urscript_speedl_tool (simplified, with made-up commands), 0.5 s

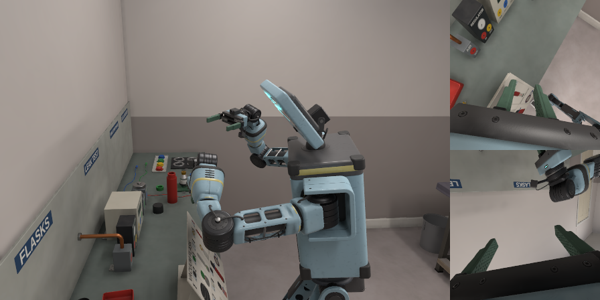R -17 379 1443, -71 7 -70, 71 11 -70, 110. L -93 649 1273, -17 91 38, 91 0 42, 34. Base. Camera 1776, 1 32 95, 100 -2 0

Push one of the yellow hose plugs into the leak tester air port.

right: speedl(in_tool([0.000, 0.000, 0.000, 0.00, 0.00, 0.00]), a=5)
right: rq_move(0)
left: speedl(in_tool([0.000, 0.000, 0.000, 0.00, 0.00, 0.00]), a=5)
left: rq_move(176)
set_base([0.115, 0.137, 0.144])
